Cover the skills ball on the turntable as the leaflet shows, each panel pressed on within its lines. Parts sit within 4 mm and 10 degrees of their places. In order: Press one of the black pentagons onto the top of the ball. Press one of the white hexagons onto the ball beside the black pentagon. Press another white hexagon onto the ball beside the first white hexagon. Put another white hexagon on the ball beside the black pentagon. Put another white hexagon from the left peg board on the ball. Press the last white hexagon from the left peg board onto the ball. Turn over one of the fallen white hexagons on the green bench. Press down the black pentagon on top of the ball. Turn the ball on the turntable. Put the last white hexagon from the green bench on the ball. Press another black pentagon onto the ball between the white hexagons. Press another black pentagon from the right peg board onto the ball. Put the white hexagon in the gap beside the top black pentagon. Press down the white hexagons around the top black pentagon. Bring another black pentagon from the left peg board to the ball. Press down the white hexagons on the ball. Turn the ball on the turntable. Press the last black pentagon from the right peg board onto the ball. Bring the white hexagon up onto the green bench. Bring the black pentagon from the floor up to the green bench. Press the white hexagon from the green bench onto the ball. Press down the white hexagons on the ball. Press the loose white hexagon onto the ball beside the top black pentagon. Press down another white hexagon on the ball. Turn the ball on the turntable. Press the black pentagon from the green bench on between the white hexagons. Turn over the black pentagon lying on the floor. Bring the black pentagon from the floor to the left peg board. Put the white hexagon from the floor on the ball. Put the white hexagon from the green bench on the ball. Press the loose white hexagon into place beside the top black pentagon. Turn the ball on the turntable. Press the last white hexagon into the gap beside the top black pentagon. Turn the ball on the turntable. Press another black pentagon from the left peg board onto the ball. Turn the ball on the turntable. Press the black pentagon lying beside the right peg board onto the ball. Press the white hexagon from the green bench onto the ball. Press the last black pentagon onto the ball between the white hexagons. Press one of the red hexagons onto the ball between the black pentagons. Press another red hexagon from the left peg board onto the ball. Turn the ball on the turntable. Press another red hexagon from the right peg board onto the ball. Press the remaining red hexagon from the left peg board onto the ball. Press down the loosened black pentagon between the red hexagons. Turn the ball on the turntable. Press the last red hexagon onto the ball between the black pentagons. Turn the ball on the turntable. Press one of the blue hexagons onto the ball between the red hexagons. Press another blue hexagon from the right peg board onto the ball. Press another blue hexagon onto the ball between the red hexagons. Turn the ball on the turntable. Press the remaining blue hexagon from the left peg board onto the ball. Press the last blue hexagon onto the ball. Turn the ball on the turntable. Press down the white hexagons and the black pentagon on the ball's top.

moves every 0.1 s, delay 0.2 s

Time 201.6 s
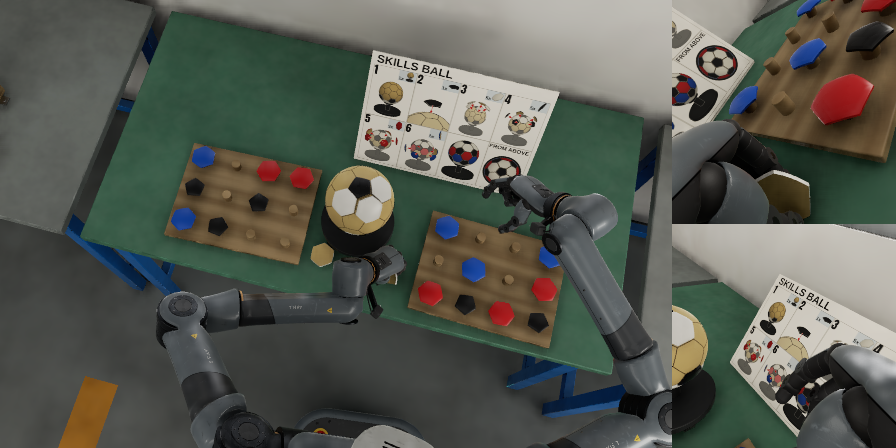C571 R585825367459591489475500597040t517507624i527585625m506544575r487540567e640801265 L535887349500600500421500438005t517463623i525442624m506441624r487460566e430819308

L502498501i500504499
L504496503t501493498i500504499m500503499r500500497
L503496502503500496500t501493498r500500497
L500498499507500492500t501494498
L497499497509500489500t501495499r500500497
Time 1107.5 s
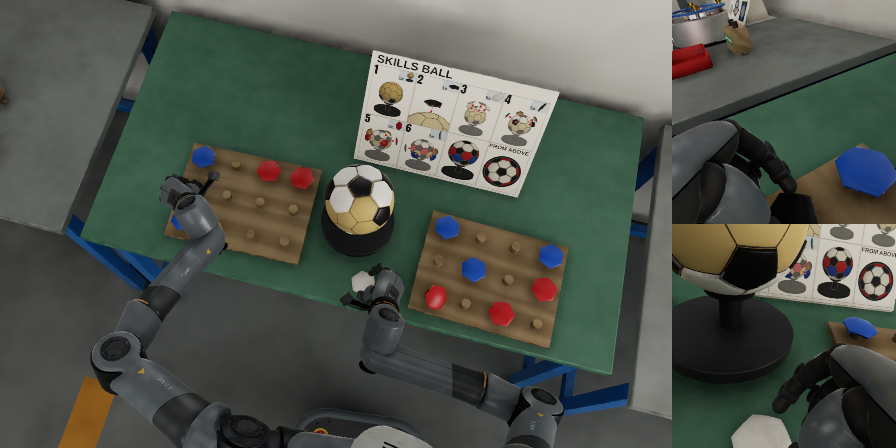C571 R522882341463591521559506580024t516519624i526574625m506544575r487540567e603851267 L417880401521589540592495462017t517477623i526431625m506456575r487460566e405812288

Lt500492498i499508498m500500497r500500498
Lt500491498i499509498r500500497
L500501500t500491498i499509498m500500497
Lt501491499m500500497r500500497
Lt501489498i499510497m500500497r500500497
Lt501487497i499511496m500500497
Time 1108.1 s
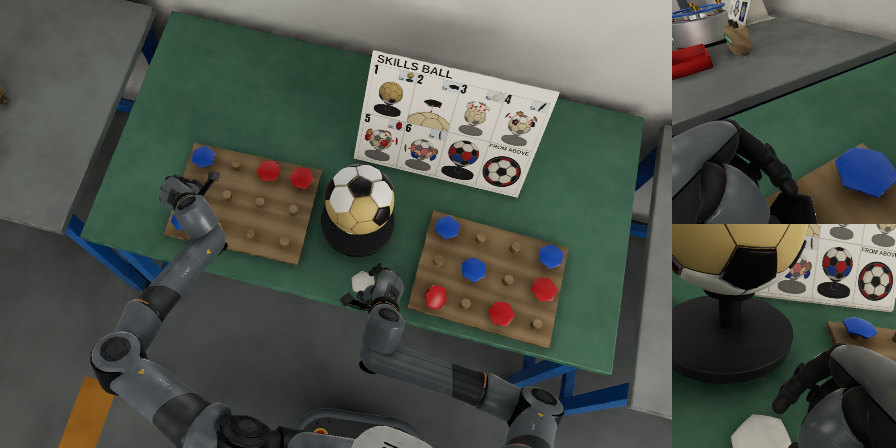C571 R522882341463591521559506580024t516519624i526574625m506544575r487540567e603851267 L417880401521589540592495462012t516474623i525435625m506456572r487460564e405812288

Li499512496m500500497r500500497
R500500501 Lm500500497
R498503503 Lt502488497m500500497r500499497
R497505505
R496506505 Li499511497m500500497r500499498
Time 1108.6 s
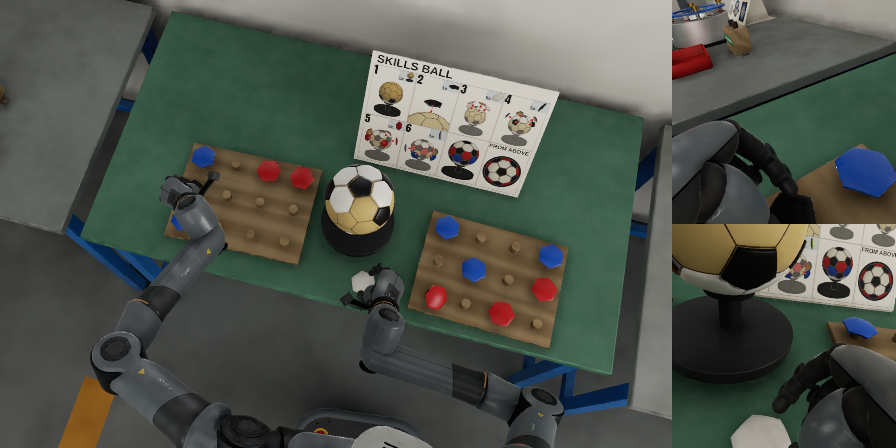C571 R522882342463591521559506580024t516519624i526574625m506544575r487540567e603851267 L417880401521589540592495462011t515473623i525435624m506456567r487459559e405812288

R497507505
R499507503
R500506501 Lt502489497i499510497m500499499r500499499
R500504500 Lt502490498
Lt502491498i499509497
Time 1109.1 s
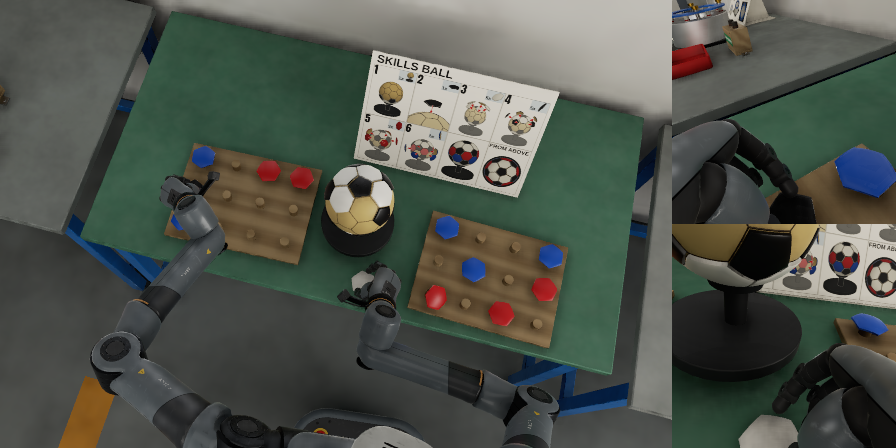C571 R520886344463591521559506580024t516519624i526574625m506544575r487540567e601851268 L417880401521589540592495462011t516473623i525434625m506456564r487458557e405812288

hold
hold
R500500500
R500501500 Lt502489497i499510497
R500502500
R500502500
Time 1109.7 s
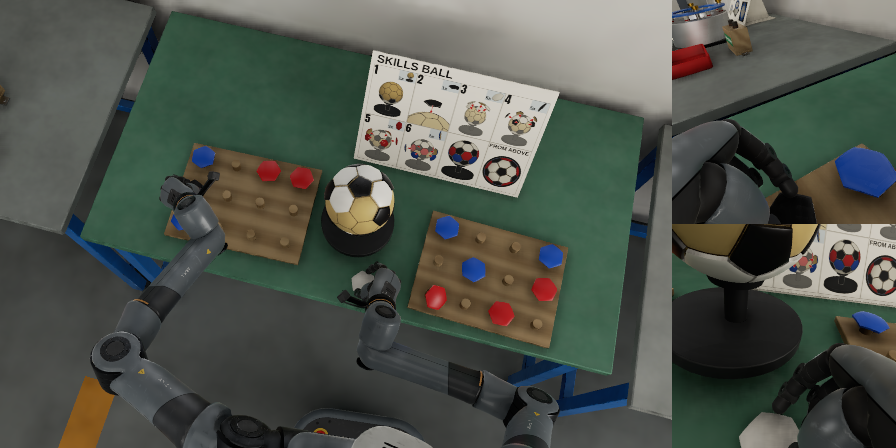C571 R520887344463591521559506580024t516519624i526574625m506544575r487540567e601851268 L417880401521589540592495462012t516473623i525434624m506455563r486457556e405812288

R500502500 Lt502488497i499511497
R500502500
R500502500
hold
R500502500 Lt502489498
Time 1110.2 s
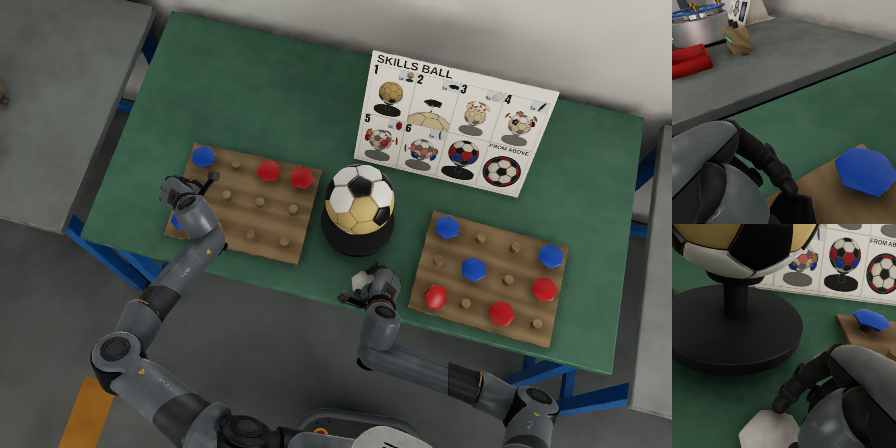C571 R520888344463591521559506580024t516519624i526574625m506544575r487540567e601851268 L417880401521589540592495462012t516473623i525434625m506455563r486457556e405812288

R500503500t500499500 Li499510497
R500500500 L500500500t502490498i499509497
hold
hold
hold
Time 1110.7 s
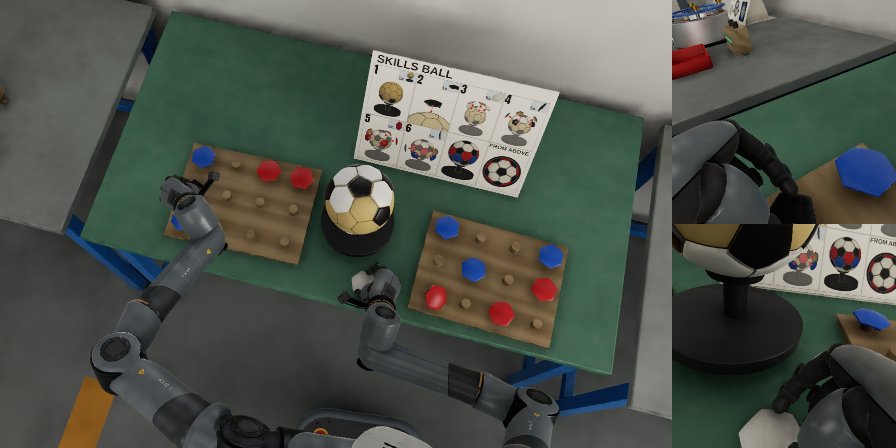C571 R521888344463591521559506580024t517519624i526574625m506544575r487540567e601852267 L417880401521589540592495462011t516473624i525434625m506455563r486457556e405812288

Rt500499499
hold
Lt501495499i499505499
R499501500 Lt501498499i500502499m500500501r500500501
R500502500t500501501 Lm500501503r500501502
R500502500 Lr500501503
R500502500 Lt501495499i500505499m500501503
Lt501494499i500506499m500499500r500499500
Lt501493499m500499498
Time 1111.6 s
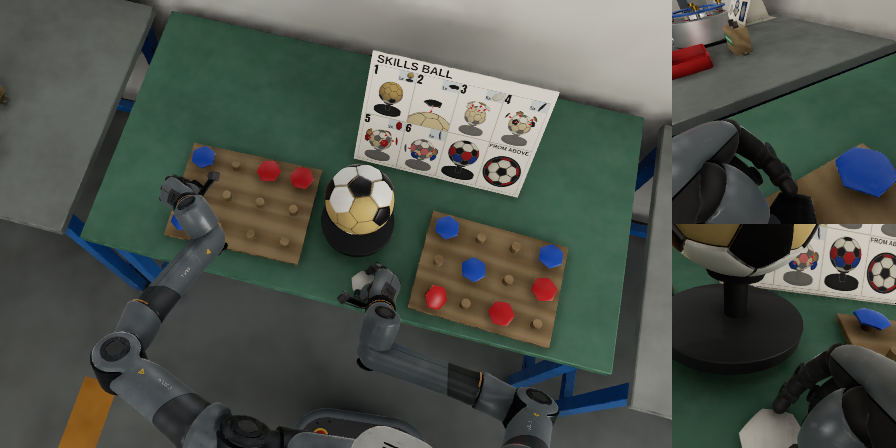C571 R520888344463591521559506580025t517518624i526574625m506544575r487540567e601852267 L417880401521589540592495462012t516473623i525434624m506456566r487458558e405812288

Rt500503500i500497500 Lr500499498
Rt500504499i500496499m500500499 Lm500500498
Rt500511498i499489498m500500497r500500498 Lt501494499
Rt501518496i499483496r500500497 Lt501495499
R500502500499500499500t501519496i498482496m500500497 Li499505499
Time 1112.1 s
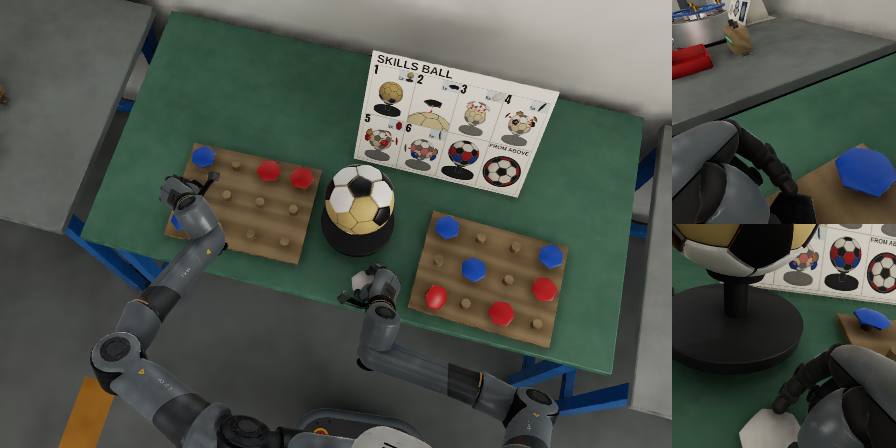C571 R520888344463590521559506580023t517519624i526573625m506544575r487540567e601852267 L417880401521589540592495462012t516473623i525434625m506455564r486457557e405812288

Rm500500497r500500497 Lm500500501
Rm500500497r500500497 Lt501496499i500504499
Rm500500497r500500497 Lr500501501
Rt502516496i499484495m500500497r500500497 Lt501497499i500503499m500501501
Rt501515497i499485496m500500497r500500497 Lm500501502r500501502
